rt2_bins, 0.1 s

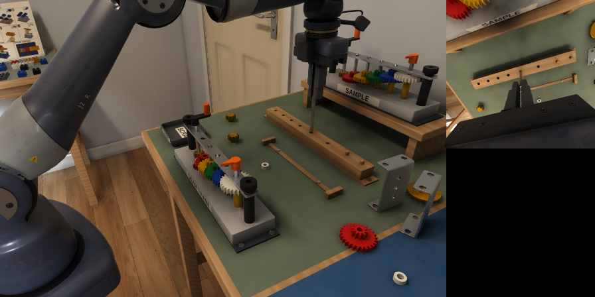R 635 -226 949, 0 0 -100, -40 -92 0, 6. Base. Camera 17 -516 1215, 62 59 -52, 66 -75 -6

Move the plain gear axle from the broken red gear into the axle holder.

0 128 128 123 128 128 128 246 128 128 128
